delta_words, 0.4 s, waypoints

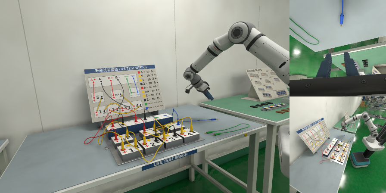R 429 253 1126, 63 78 6, -12 1 99, 26. Base. Camera 421, -1 19 98, 100 7 0

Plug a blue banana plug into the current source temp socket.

R right 26 down 81 away 21 tipaway 2 ccw 2 tipright 16
